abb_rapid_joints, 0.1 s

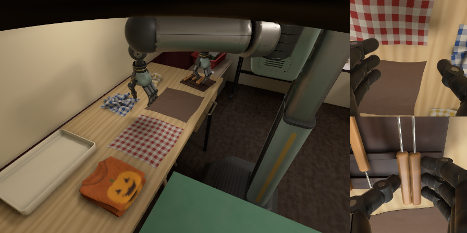R joints 84 51 -109 119 -71 -15 -13, 409 -239 838, 0 0 -100, -98 18 -1, 24, tips 0 -19 144, 23 23 146, 0 23 146, -23 23 147. L joints 94 36 -107 93 -75 2 -33, 555 205 916, 1 0 -100, 100 -1 1, 74, tips 0 47 145, 23 -45 147, 0 -45 147, -23 -45 147. Torso joints 767. Base. Camera 92 842 1446, 32 -70 -64, -91 -42 1
T_ROB_R: MoveAbsJ [83.6,50.7,-108.8,119.0,-71.0,-15.4,-13.1], vmax, fine, tool0;
T_ROB_R: g_MoveTo 24.5;
T_ROB_R: Set_thumb [0.0,-19.1,143.7];
T_ROB_R: Set_index [23.0,23.2,146.4];
T_ROB_R: Set_middle [0.0,23.1,146.4];
T_ROB_R: Set_ring [-23.0,22.7,146.7];
T_ROB_L: MoveAbsJ [94.4,35.7,-106.6,93.4,-75.5,2.1,-33.2], vmax, fine, tool0;
T_ROB_L: g_MoveTo 74.4;
T_ROB_L: Set_thumb [0.0,47.0,144.8];
T_ROB_L: Set_index [23.0,-45.0,146.6];
T_ROB_L: Set_middle [0.0,-45.1,146.6];
T_ROB_L: Set_ring [-23.0,-45.1,146.6];
Set_torso [766.6];
Set_base [0.0,0.0,0.0];

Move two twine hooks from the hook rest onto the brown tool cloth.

T_ROB_R: MoveAbsJ [83.5,46.9,-108.2,117.5,-72.0,-15.0,-11.9], vmax, fine, tool0;
T_ROB_R: g_MoveTo 9.5;
T_ROB_R: Set_thumb [0.0,-10.2,140.7];
T_ROB_R: Set_index [23.0,18.3,145.1];
T_ROB_R: Set_middle [0.0,18.3,145.1];
T_ROB_R: Set_ring [-23.0,16.9,145.3];
T_ROB_L: MoveAbsJ [94.4,35.7,-106.6,93.3,-75.5,2.1,-33.2], vmax, fine, tool0;
T_ROB_L: g_MoveTo 75.2;
T_ROB_L: Set_thumb [0.0,47.4,144.8];
T_ROB_L: Set_index [23.0,-45.2,146.6];
T_ROB_L: Set_middle [0.0,-45.2,146.6];
T_ROB_L: Set_ring [-23.0,-45.2,146.6];
